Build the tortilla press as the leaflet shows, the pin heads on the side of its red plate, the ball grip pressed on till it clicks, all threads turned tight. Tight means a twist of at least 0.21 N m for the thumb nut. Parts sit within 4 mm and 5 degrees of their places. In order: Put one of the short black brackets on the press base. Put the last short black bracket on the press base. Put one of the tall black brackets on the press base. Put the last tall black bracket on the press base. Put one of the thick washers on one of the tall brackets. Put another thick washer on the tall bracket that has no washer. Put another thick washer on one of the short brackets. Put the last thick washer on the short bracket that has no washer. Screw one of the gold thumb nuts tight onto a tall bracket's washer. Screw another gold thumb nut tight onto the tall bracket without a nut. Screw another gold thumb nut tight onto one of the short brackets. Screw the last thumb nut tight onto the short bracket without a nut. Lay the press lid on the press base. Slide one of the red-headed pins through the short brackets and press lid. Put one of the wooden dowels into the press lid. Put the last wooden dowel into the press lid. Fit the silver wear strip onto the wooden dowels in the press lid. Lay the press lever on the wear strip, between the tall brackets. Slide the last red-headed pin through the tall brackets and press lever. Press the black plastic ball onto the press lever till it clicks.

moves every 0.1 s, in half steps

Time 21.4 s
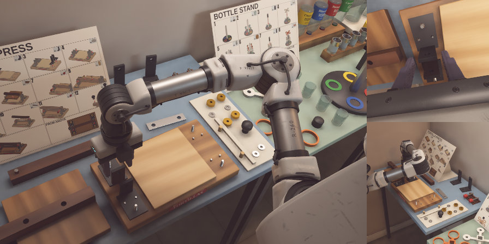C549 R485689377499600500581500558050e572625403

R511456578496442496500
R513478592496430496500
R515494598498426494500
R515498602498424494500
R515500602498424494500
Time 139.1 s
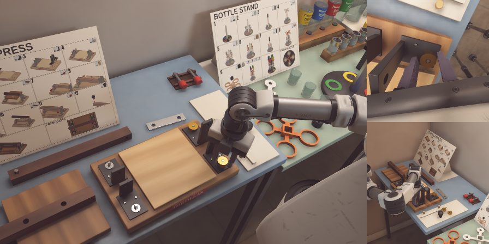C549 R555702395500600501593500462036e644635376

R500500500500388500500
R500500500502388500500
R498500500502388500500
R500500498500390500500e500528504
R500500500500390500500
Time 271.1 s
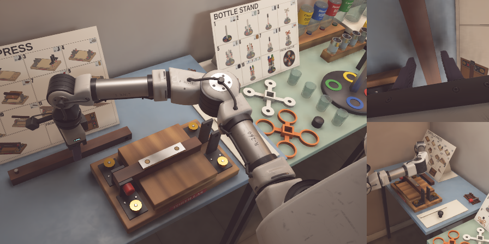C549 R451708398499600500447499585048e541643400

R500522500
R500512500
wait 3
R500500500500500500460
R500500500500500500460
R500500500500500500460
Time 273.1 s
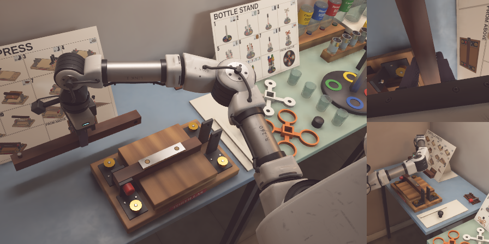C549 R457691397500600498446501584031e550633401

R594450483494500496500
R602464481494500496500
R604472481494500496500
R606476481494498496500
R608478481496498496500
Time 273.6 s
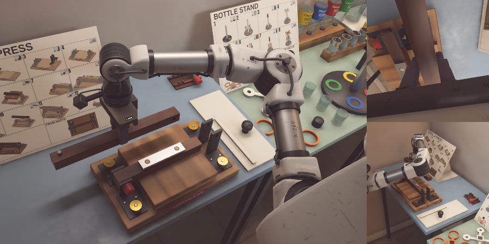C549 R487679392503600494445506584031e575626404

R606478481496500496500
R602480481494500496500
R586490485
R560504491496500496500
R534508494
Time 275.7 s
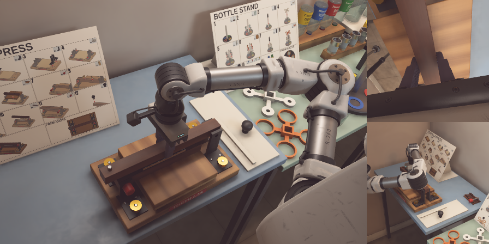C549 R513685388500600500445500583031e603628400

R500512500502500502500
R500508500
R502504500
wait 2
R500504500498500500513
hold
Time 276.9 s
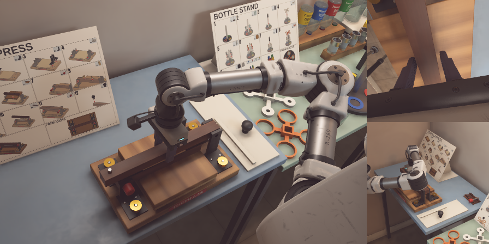C549 R513687388499600500444499583044e603629401

R500456500
R506438520500510500500
R515436556500526500500
R527454590500540500500
R533484610500550500500
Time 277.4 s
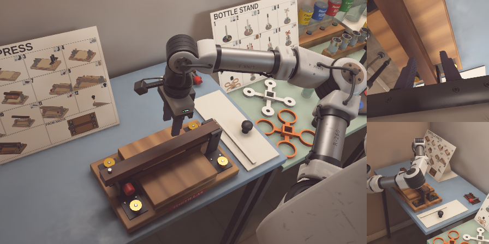C549 R517673402499600500464500593044e607623397

R534506620500554500500
R534516622502556498500
R534518622502556498500
R534518622502556500500
R536520622502556500500
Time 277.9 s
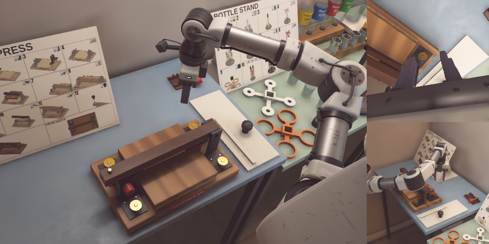C549 R527677436499600500517500599044e609625397

R534520622502556500500
R534518622502556500500
R534518622502556500500
R534524622502556498500
R532534620502556498500
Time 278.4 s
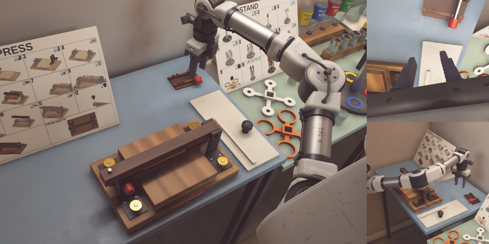C549 R536682469499600500565501576044e600630402

R527554606502554500500
R521578584502554500500
R515586558502542498500
R506572530502520498500
R500546510
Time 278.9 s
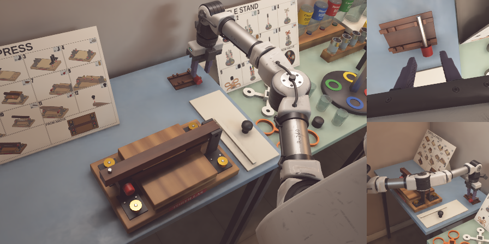C549 R541699486499600500587501549044e586642407

R498520502502500500500
hold
hold
hold
R500510498500500500494
R498520498
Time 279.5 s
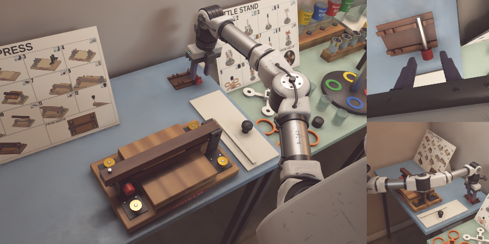C549 R541703486499600500587501549044e586644407

R498528498
R498532500
R500526500
R500514500
R500506500
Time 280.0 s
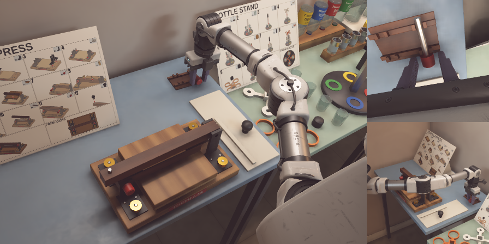C549 R541709486499600500587501549038e587647407

hold
hold
hold
R500500500500500500462
hold
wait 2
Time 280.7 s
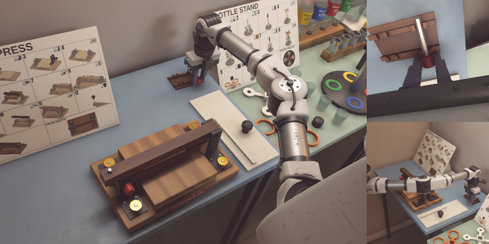C549 R540709486499600500587501549023e587647407

hold
hold
R500486500
R500460500
R502428494
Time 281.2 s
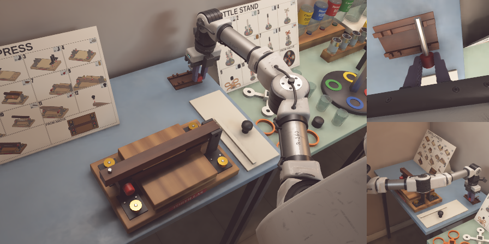C549 R541703486499600500587501549022e586645407

R504400484
R506394464
R511404440500498500500
R515424416
R519446398498498500500
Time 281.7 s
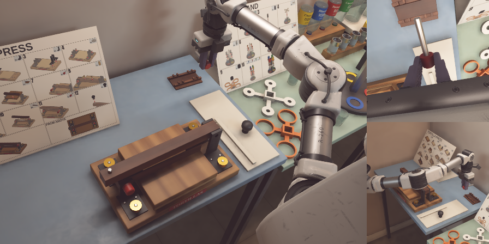C549 R543679470499600502587500550022e600630402

R521464388
R523474384498498500500
R521478382e581480453
R519478382496498502500e575502459
R521478382e569502457
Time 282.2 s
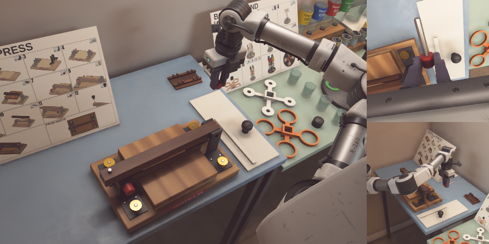C549 R549672438500600502585500552022e623622389

R521478382498498500500e563490451
R521478382498496500500
R521478382
R521484384498498500500
R521494382498498500500
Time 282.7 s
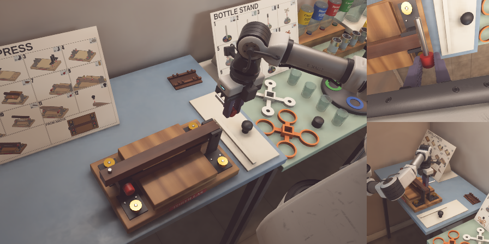C549 R556667407500600502584499554022e638618374

R519516392498498500500
R515548410498498500500
R511564436
R506560464498498502500
R502548484
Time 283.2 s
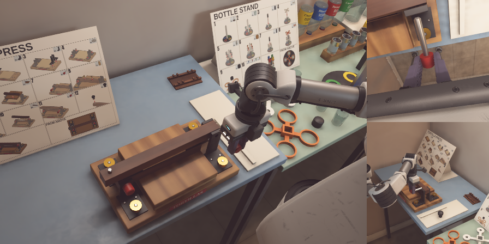C549 R559681389500600501583499556022e647622366

R500540494
R500530498
R500520500
R500512498
hold
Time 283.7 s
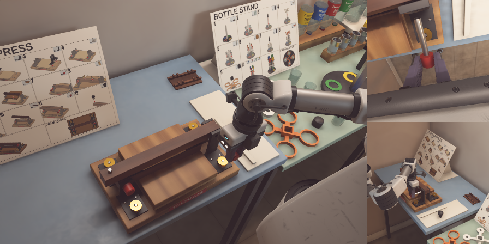C549 R559687388500600501583499556022e647624367

hold
R500500500
hold
R500500504
R498500508
R496500510
R494500510
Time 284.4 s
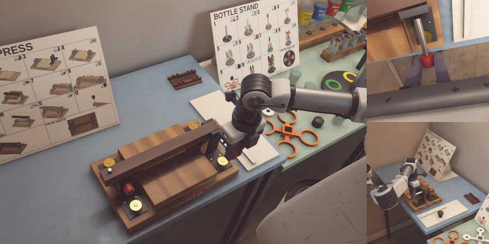C549 R559687390500600501583499556022e647625368

R494500510
R492500512
R492500512
R492500512
R494498510
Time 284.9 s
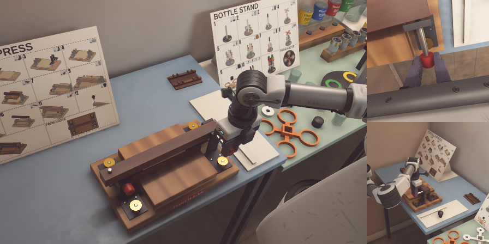C549 R556687393500600501583499556022e645624371

hold
hold
R500500500
hold
R496500506
R490500516
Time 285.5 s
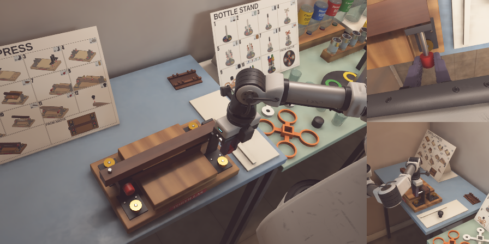C549 R556687394500600501583499556022e644624372

R484500522
R484500524
R486500520
R490500516
R492500514
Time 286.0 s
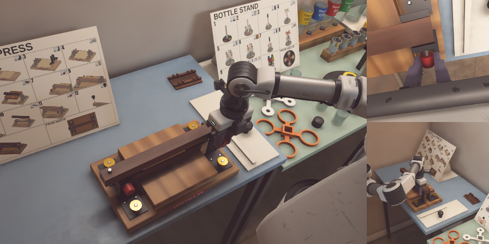C549 R552687400500600501583499556022e640624376

R492500514
R490500512
R492498512
R494498508
hold
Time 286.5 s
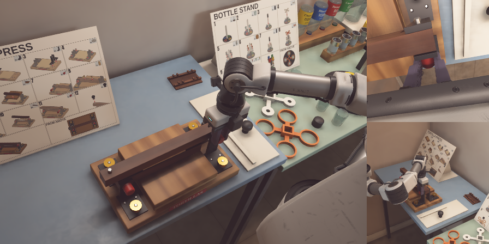C549 R550687402500600500583499556022e638624378

R498500504
hold
hold
R498500504502500500528
hold
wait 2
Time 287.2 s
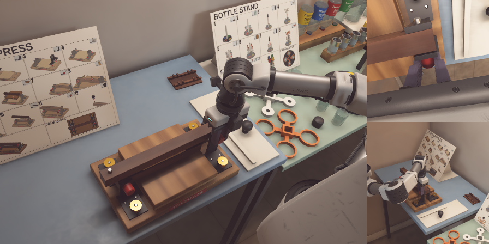C549 R550687402501600501583499556026e637624379

hold
hold
hold
hold
R502486496
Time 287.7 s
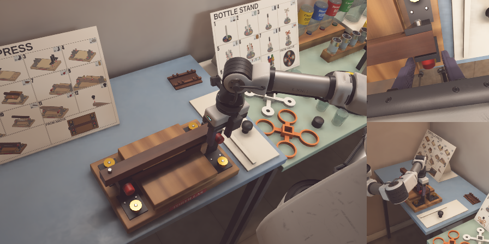C549 R550687403500600501583499556050e637624379

R504460492
R518444508
R541444541498502500500
R561464569498504500500
R571496585500504500500
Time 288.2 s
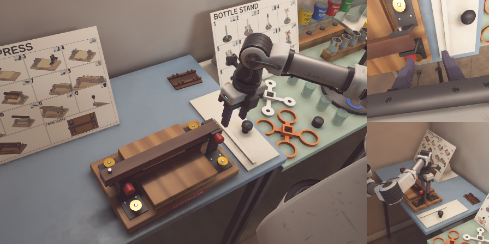C549 R560675412500600501584500554050e641621373

R575524589500504500500
R575542589500504500500e520542498
R567562577502504500500e514548504
R551584559502506498500
R534586538
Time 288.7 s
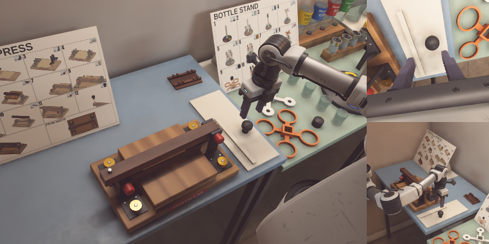C549 R577690432500600500586500550050e646633373

R516568520
R504542506
R500518500
R498504500
hold
hold
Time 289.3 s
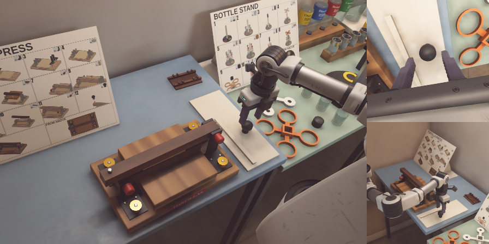C549 R579698434500600501586499550050e647637374

R500512500
R500526500
R500536500
R500536500
R500528500
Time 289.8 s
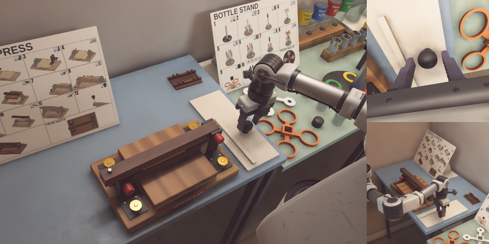C549 R579705434500600501587499550050e647641374

R500520500
R500510500
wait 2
R500500500500500500460
R500500500500500500460
R500500500500500500460
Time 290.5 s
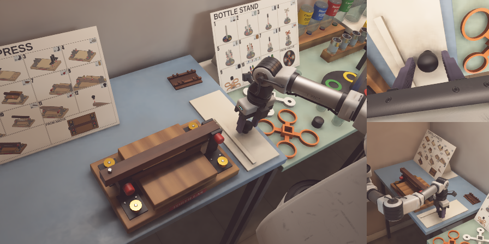C549 R579707434500600501587499550045e647642375

R500500500500500500460
R500500500500500500490
R500500500500500500490
R500484500500500500490
R498454500
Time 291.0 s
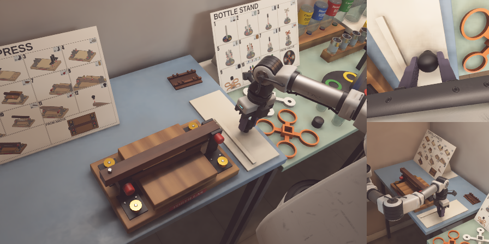C549 R579706434500600501586499550034e647641374

R488422496
R470398488
R444398479
R418414471
R400438463
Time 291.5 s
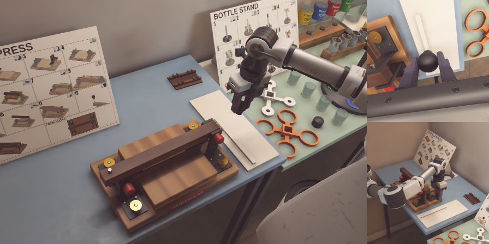C549 R564680429500600501586499550034e641628377

R389458459
R383468457
R383474455
R385476449e423502553
R387478443500500502500e421514553
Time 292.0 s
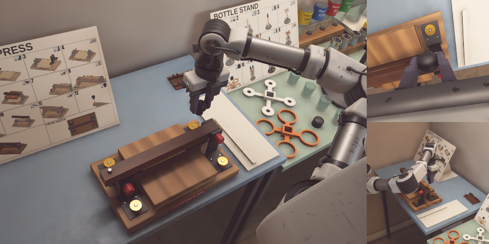C549 R535673417500600501586499550034e622622390

R391484435e417496541
R397488427e416484531
R403492417e412506535
R407496411e410506529
R411498407e408492517
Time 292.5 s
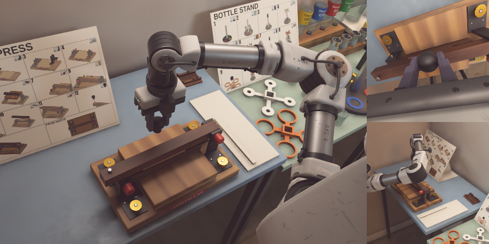C549 R507670396500600501586500550034e598621400

R413498403e402498515
R417500403e396512515
R419504407e396504505
R431508421e412498497
R453516443
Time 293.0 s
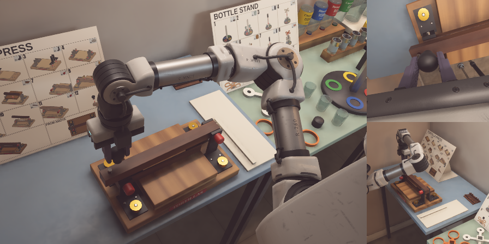C549 R484671369500600501586500551034e570621401

R474516470
R488508490
hold
hold
R502500500
R500502500
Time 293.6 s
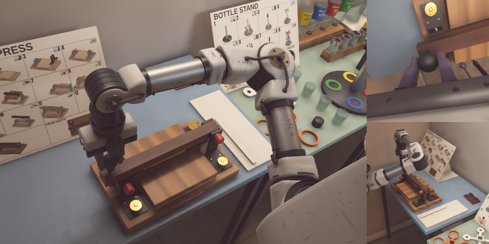C549 R482673366499600501586500550034e566621401

R498508498
R498510498
R498510500
R500510500
R500510500
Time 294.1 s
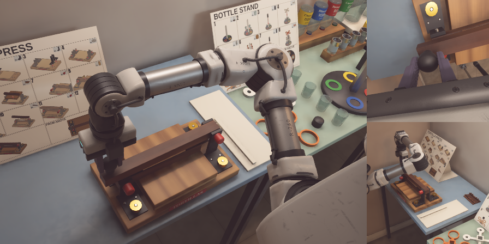C549 R481675366499600501586500550034e565622401

R500508500
hold
hold
hold
R500504500
R500508500
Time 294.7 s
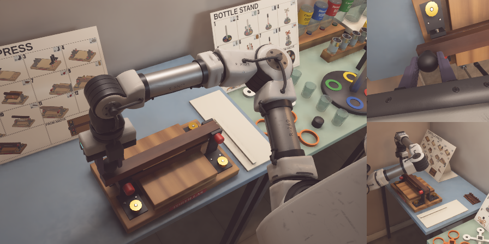C549 R481676366499600501586500550034e565623401

R500512500
R500514500
R500518500
R500522500
R500522500
hold
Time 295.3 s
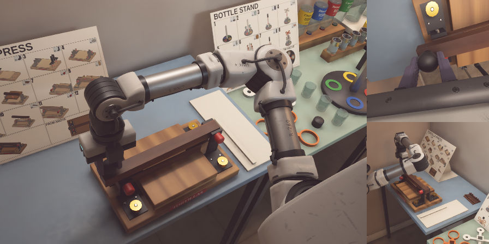C549 R481678366499600501586500550034e565623402

R502514500
R502508500
R502500500
R500494500
R500490500
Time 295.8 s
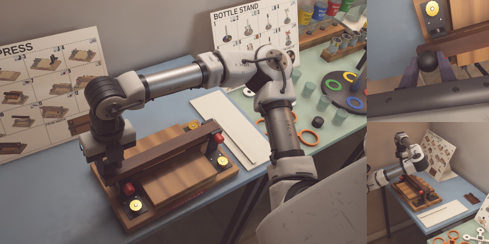C549 R481677366499600500586501550034e565623402

R500488500
R502490500
hold
hold
hold
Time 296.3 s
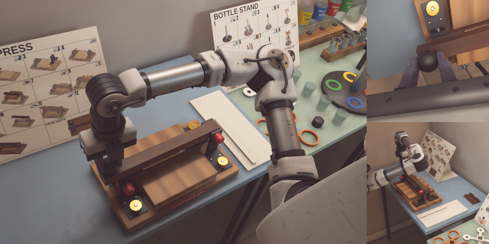C549 R481676366498600500586502550034e566623402

hold
R500502502
R500506502
R500508502
R500508500
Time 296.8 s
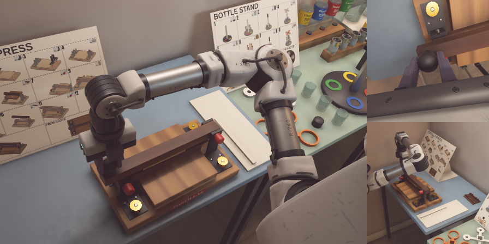C549 R481677366499600500586501550034e565623402

R500504500
hold
hold
R500500500500500500518
hold
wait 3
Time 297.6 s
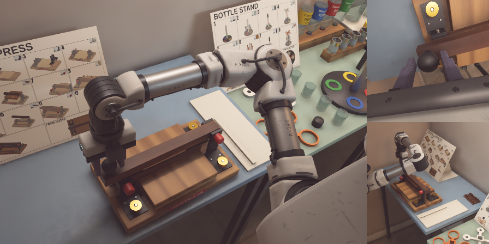C549 R481677366499600501586500550047e565623402

hold
R500486500
R500460500
R518434492
R548418477
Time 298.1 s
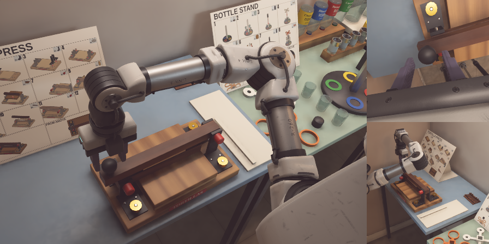C549 R483669365499600501586500550052e566619400

R572416463
R585426455e560470489
R577448459e552484493
R558474471
R534492484
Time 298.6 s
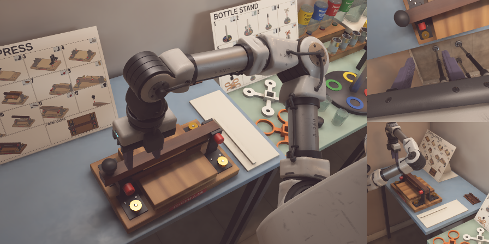C549 R501653356499600501586501551052e581612398

R514498494
hold
hold
hold
hold
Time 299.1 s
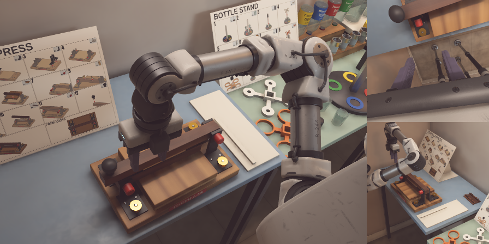C549 R504653355499600501586500551052e582612398

hold
hold
hold
hold
hold
